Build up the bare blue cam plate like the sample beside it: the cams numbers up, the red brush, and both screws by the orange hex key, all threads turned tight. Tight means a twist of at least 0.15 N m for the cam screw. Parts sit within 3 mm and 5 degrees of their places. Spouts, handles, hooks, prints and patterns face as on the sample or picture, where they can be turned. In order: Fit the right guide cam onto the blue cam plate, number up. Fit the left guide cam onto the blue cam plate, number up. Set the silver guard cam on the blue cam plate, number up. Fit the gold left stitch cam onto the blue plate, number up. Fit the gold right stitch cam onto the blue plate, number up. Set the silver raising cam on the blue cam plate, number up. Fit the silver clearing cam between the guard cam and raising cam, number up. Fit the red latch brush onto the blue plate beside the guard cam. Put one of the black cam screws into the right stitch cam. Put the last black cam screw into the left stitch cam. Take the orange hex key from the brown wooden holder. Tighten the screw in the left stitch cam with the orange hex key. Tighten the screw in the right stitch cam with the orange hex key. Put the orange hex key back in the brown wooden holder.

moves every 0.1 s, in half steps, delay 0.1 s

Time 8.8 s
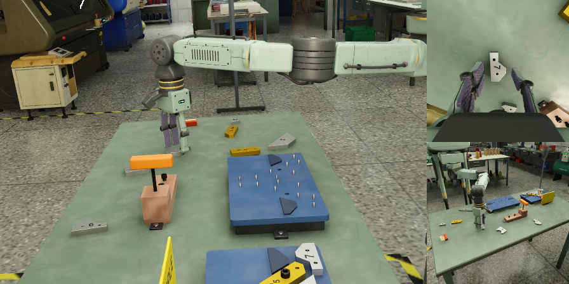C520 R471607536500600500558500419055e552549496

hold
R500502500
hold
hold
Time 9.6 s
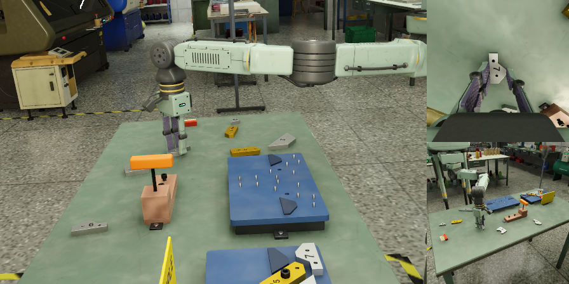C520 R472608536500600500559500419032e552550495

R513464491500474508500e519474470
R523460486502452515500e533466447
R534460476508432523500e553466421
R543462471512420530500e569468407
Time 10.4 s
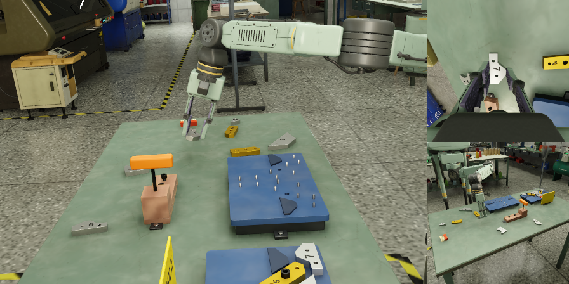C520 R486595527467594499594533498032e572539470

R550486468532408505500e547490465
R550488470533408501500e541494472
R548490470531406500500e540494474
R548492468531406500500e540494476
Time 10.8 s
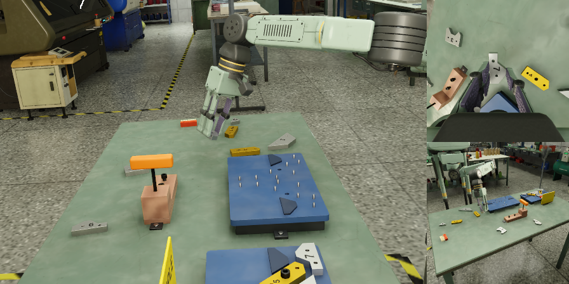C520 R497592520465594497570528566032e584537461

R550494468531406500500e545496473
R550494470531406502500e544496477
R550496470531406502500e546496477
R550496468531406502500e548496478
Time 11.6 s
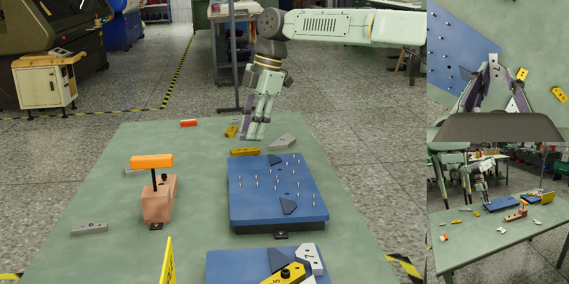C520 R520590506472596494441488580032e604535451

R560504465522410475500e528486495
R565508462521412470500e528490495
R562510465515424475500e535492493
R557514466509438482500
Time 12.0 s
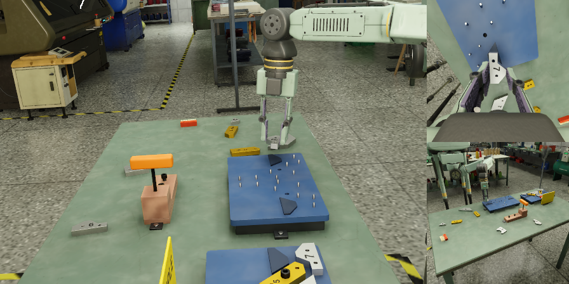C520 R533592498494600498403494525032e611533449

R542512476503464490500
R525506486501486496500
R510504494
hold
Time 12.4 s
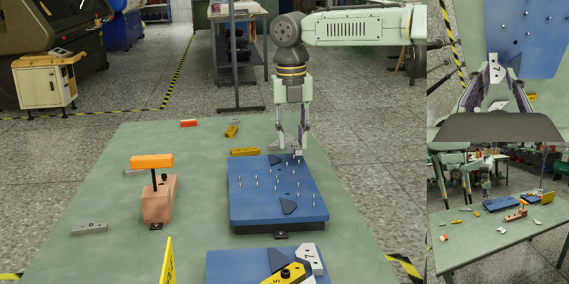C520 R541594493500600500400500501032e619532448

R500502500
hold
hold
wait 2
R501504498
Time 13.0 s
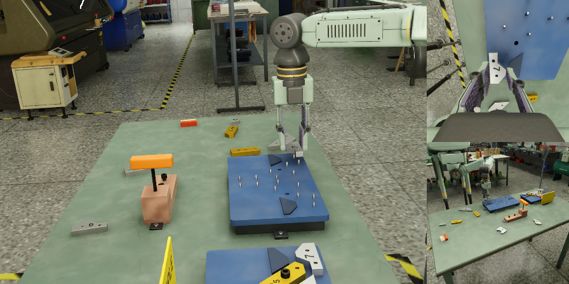C520 R541595493500600500400500502032e619533447

R501510496
R501512498
R500508500
R500508500
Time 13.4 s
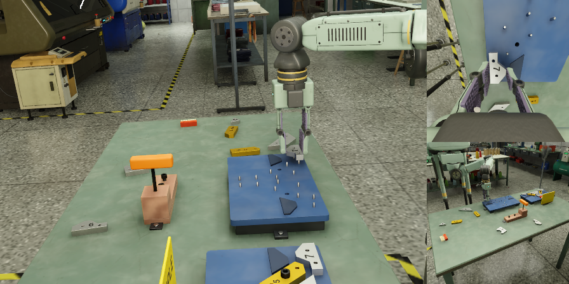C520 R541597493500600500400500502032e619534447

R500512500
R500516500
R500520500
R500526500
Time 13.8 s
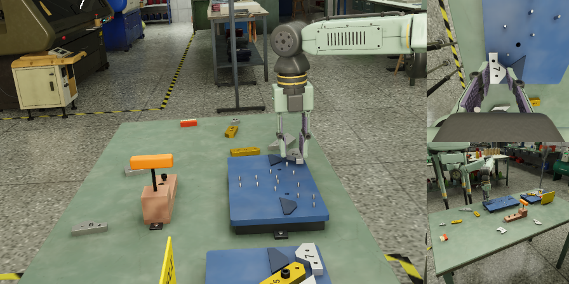C520 R541599493500600500400500502032e619535447

R500530500
R500530500500500500500
hold
hold
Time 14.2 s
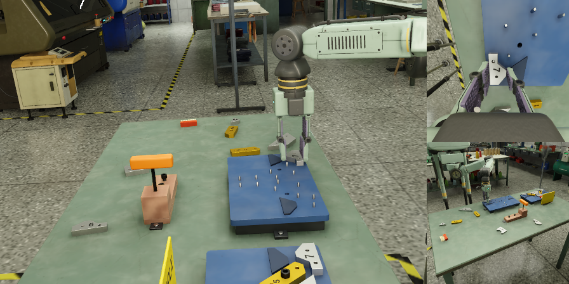C520 R541601493500600500400500502032e618536446

R498512499e500500500
R498506499500500500510e499496502
R498502499500500500505e502496501
hold
R498500499
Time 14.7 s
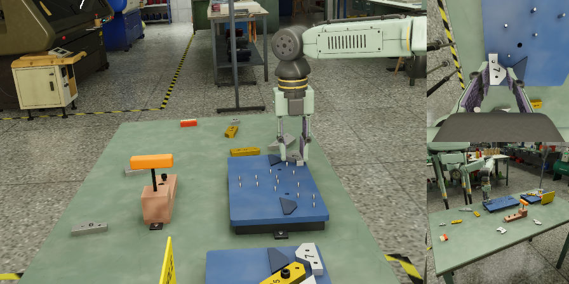C520 R541601493500600500400500502034e619536447

hold
hold
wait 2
R496490499
R496478499500502500500
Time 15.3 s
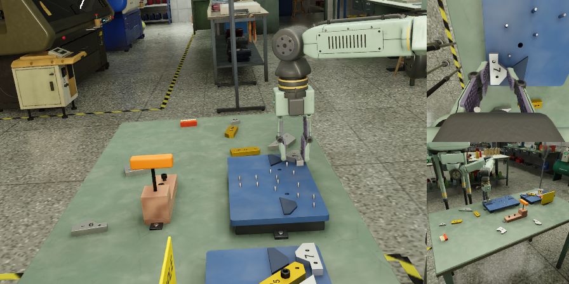C520 R541601493500600500400500502037e619535447

R490454497498508506500
R481426495494518515519
R461394489487532532500e521462508
R453416483480544536500e524474504
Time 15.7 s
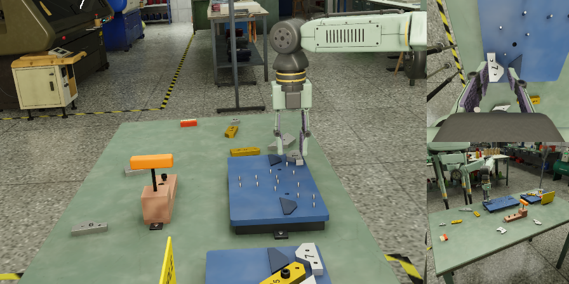C520 R539594493497600498400497508040e619533447

R426428473474556532500e503486505
R407430468473566524500e475494508
R396442465474570511500e449498511
R390456463475572499500e429502516
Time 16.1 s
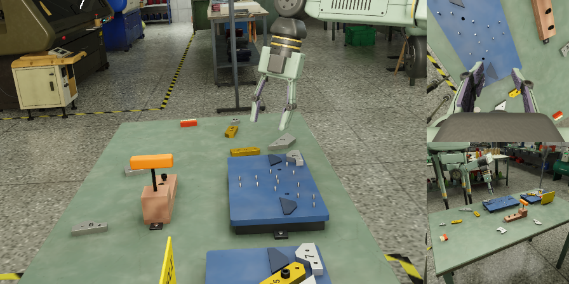C520 R525576487472595488414481548056e619529449

R384470462477572492500e414502524
R386480462481568486500e404504533
R405492468492554477500e399506543
R424498475501542467500
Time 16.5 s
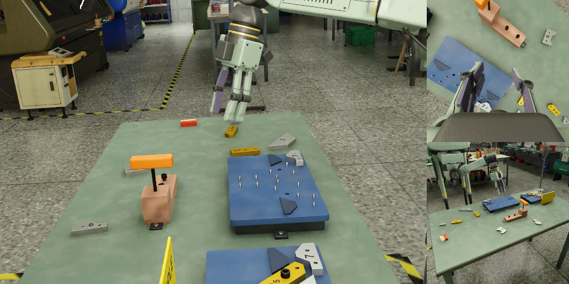C520 R501569479471595489451495587056e601529454

R434504477506536464500
R439508481507530469500
R443512482507524475500
R456514488504514485500
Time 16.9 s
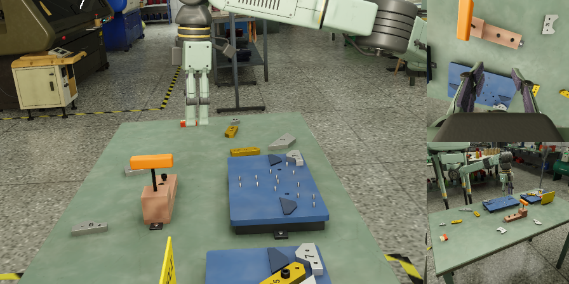C520 R486569474493600498477501597056e577532468

R471516492
R485512494498502499500
hold
hold
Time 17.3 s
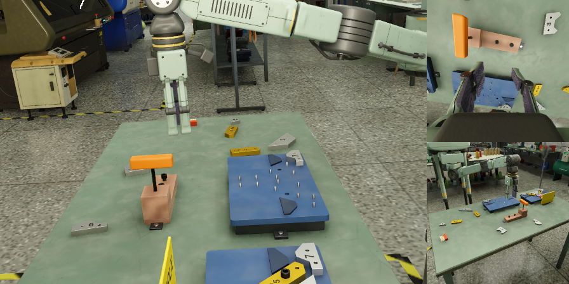C520 R479572472500600500484500599056e566534479

hold
hold
B505503500
B514510500
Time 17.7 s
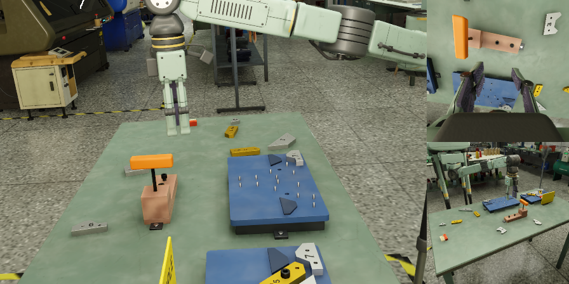C520 R479572472500600500484500599056e566534479

B526518500
B536525500
B544530500
R498502499 B548533500
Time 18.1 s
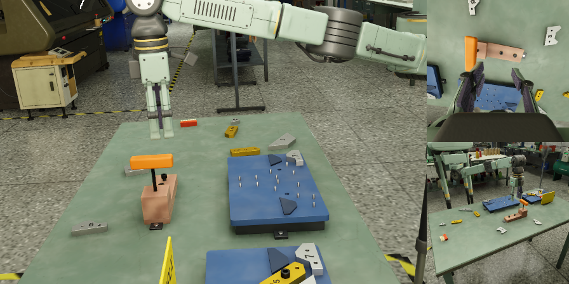C520 R468572465500600499484501599056e556534473

B550535500
B548534500
B544530501
B538526501
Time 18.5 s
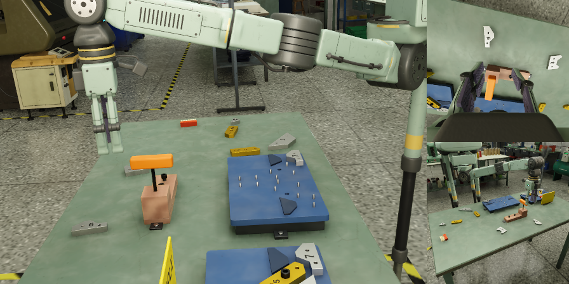C520 R446573451500600500484500599056e534534459

B529520500
B517512500
B506504500
hold
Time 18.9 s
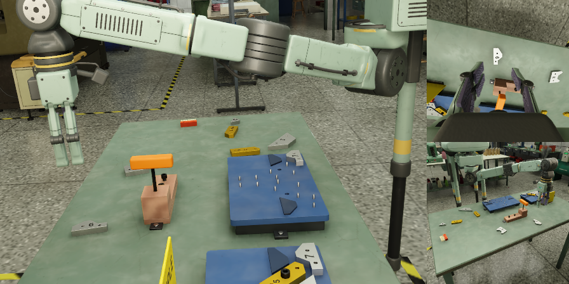C520 R432573442500600500484500599056e520534450

hold
hold
hold
hold
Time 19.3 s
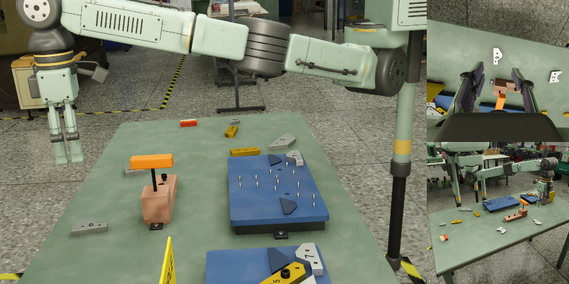C520 R433572443500600500484500599056e520534450

R500502500
R500514500
R500530500
R500558500
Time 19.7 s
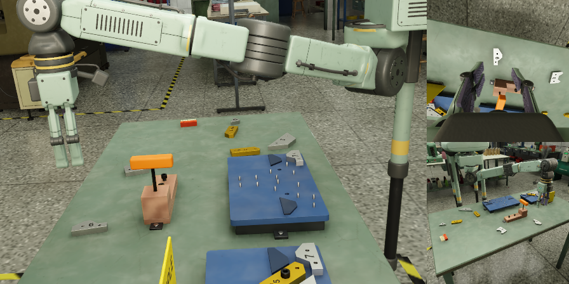C520 R433574443500600500484500599056e520535450

R499582498
R499600498e509546474
R500594500e508542477
R502566501e504532485
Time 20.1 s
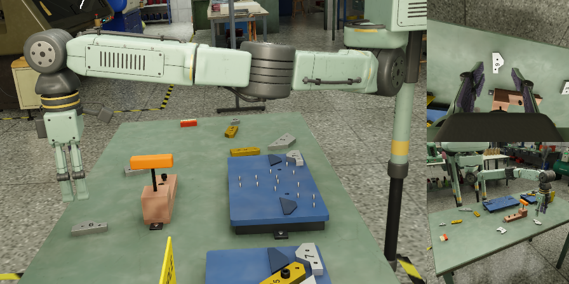C520 R433592442500600499484501599056e522543445

R500536500e502518492
R500514500e503506497
R500504500
hold
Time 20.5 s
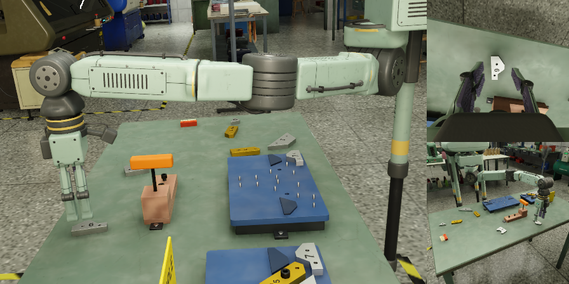C520 R433600443500600500484500599056e523548443

hold
hold
R502514501
R506528502
R506538502
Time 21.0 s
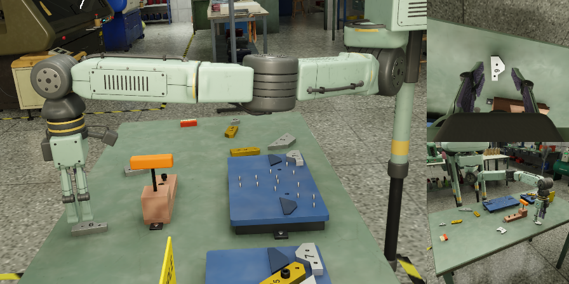C520 R433602443500600500484500599056e523548442

R502538499502498501465
R501526498
R500514500500500500500
R500506500
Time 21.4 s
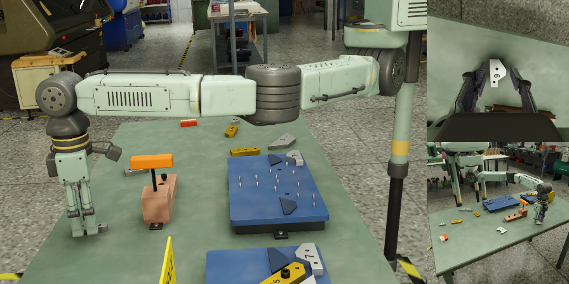C520 R434608443500600500483500599046e524552440

R500502500
hold
hold
hold
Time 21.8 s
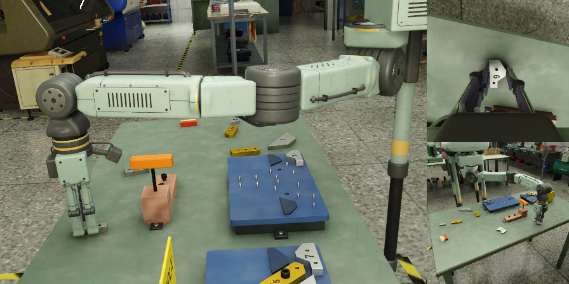C520 R434609443500600500483500599032e524553441

hold
R500488500
R502472501499498502500
R504446501498490508500e516466488
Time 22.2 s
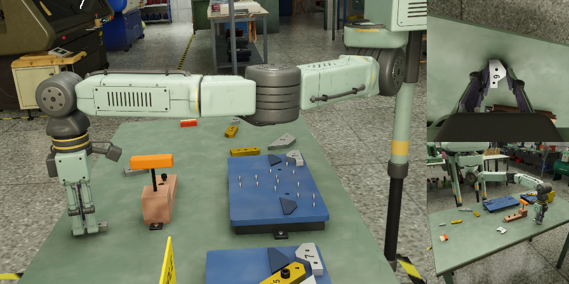C520 R434607443500600500483500599032e524553441

R509424498496482515500
R518400497492474527500
R530388496489466539500e588442444
R549384497491462539500e602440445
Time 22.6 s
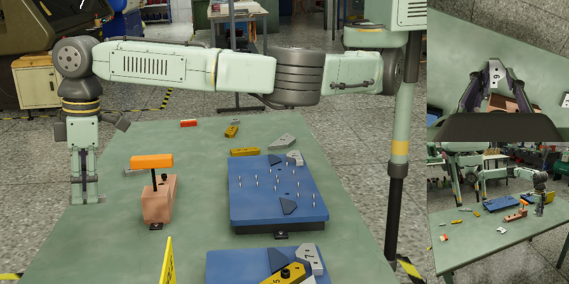C520 R436590442484599494468501595032e532544435

R565388497499458535500e602444456
R585404495506454522500e596450467
R602424493512452508500e589458477
R616444493516450502500e593466480
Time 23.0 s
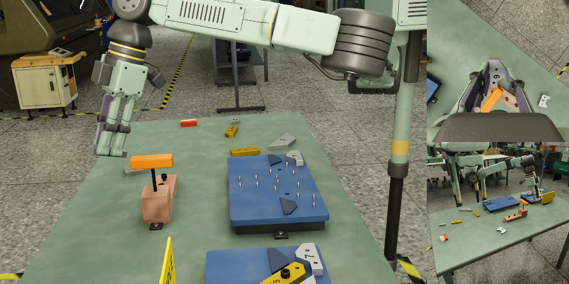C520 R452567441466593485440491579032e555532424

R626462494516448500500e603476481
R633488493515448500500e609488483
R635510494515450498500e612498486
R626532494520452489500e594510489
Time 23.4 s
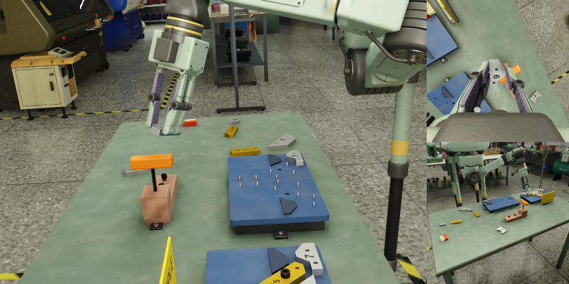C520 R480561440470594482415482550032e577526420

R624550493525454478500e579516493
R611570496527458470500e560524494
R601584497528460468500e548532493
R573584498522470475500e538534492
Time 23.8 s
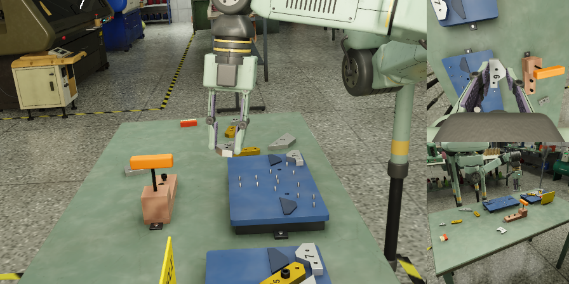C520 R505574439490599492402491516032e595530419

R552582498514478485500e531534494
R529560500506488493500
R515538500
R504516501
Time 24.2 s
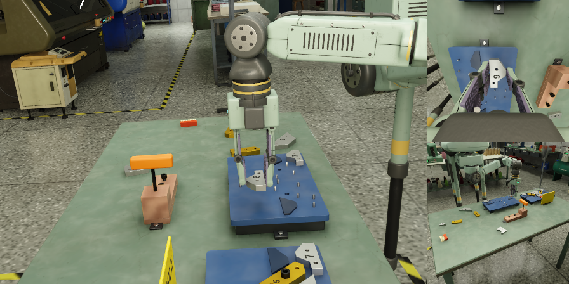C520 R515589439500600500400500501032e603537417

R500504500
hold
hold
B495500500
B483499500
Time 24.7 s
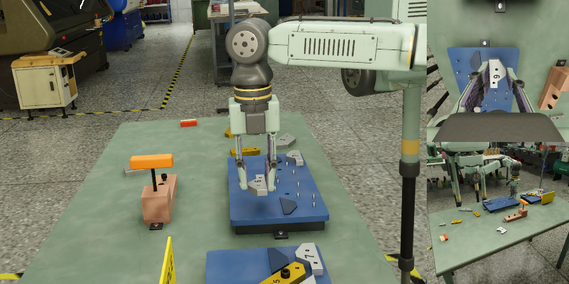C520 R515591439500600500400500502032e603538417

B467499500
B455500500
R504496499 B451500499
B457500499
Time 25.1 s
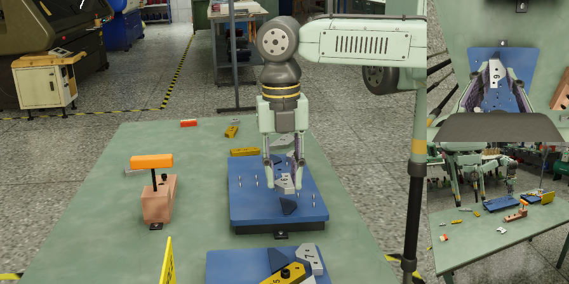C520 R530591438500600500400500502032e615538417

B471499500
B488500500
hold
hold
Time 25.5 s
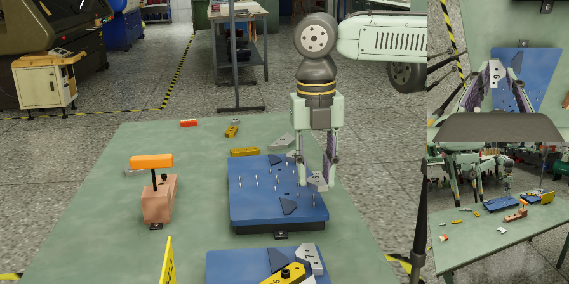C520 R542590438500600500400500502032e629538416

hold
hold
hold
hold
R502508501
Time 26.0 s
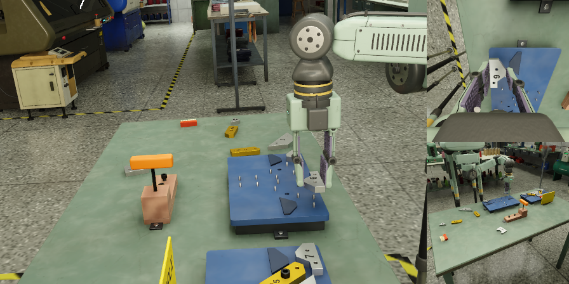C520 R541591438500600500400500502032e628538416

R502518501
R500520500
R500518500
R502510499
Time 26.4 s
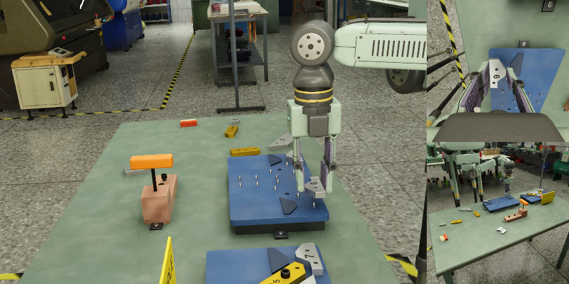C520 R541594438500600500400500502032e628540416

R502504499
R500502500
hold
hold
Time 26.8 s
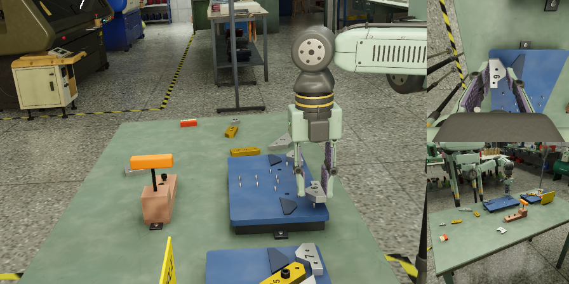C520 R541596438500600500400500502032e629541416

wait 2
R496502499
R494504500
R496506501
R498506499
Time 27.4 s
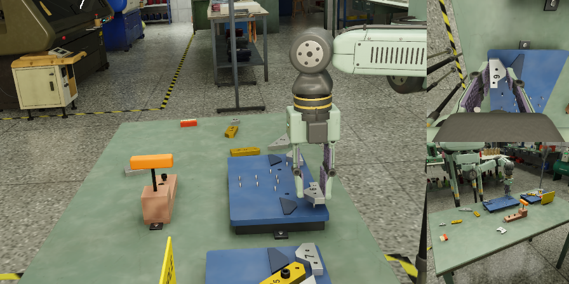C520 R540596438500600500400500502032e628541415

R500508500
R500512500
R500516500
R500520500
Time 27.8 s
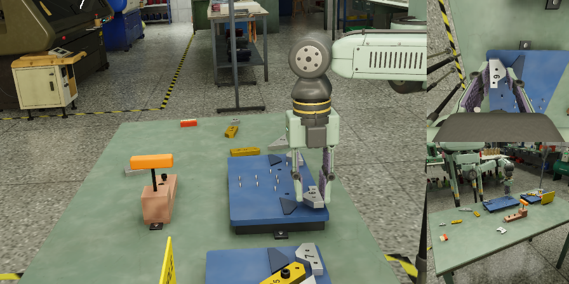C520 R540599438500600500400500502032e628542415

R499526502
R499528502
R500530500
R500526500
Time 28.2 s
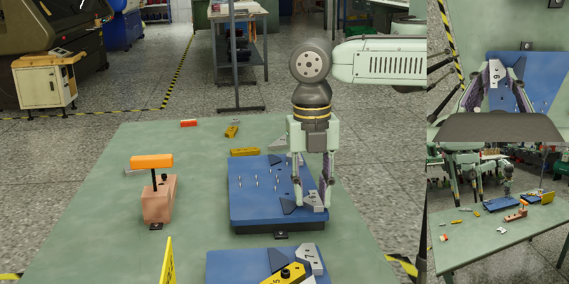C520 R540601438500600500400500502033e627543415

hold
hold
R500514500e500498500
R500506500501500498510
R500504500501500498505
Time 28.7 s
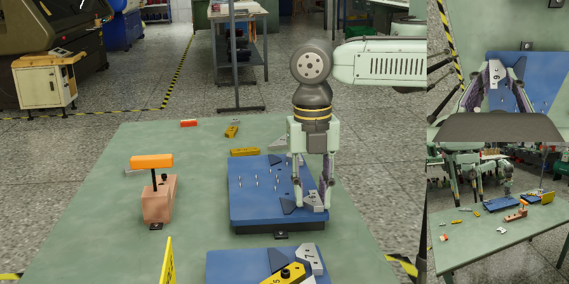C520 R540601438499600500400499502032e628543415

R500502500
hold
hold
R500502500
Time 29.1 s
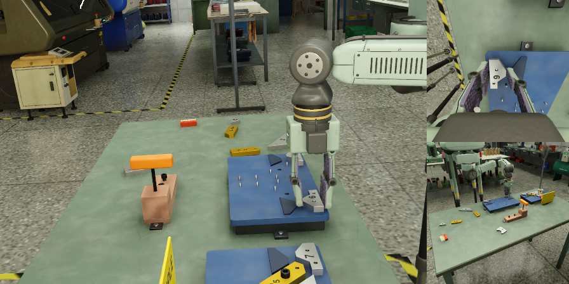C520 R540601438499600500400499502037e628543415

hold
hold
R500490500
R497478503
R479468517498500501500
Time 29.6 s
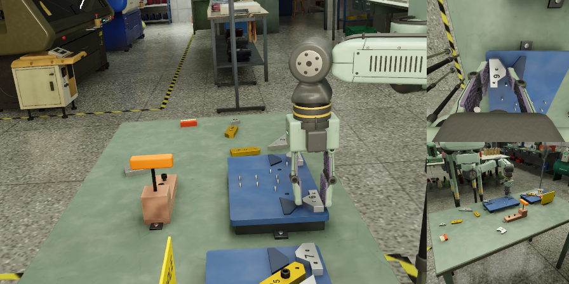C520 R540599438500600500400500502038e628542415

R455466533496498505540
R427470553491494516540e439470502
R409478566486492527540e432470504
R398486576487492534536e426478504
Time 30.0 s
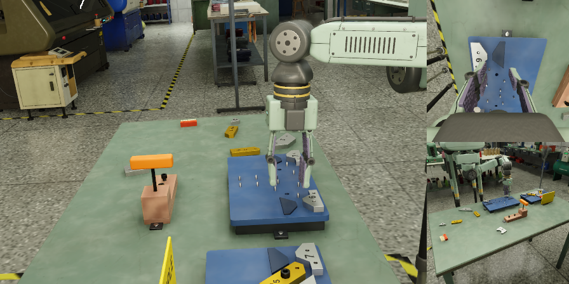C520 R528593447492600495400492499049e619538415

R393492578490492537500e419488507
R393496580498490529500e406494511
R395498579507490519500e395500519
R395502581509490511500e387504527
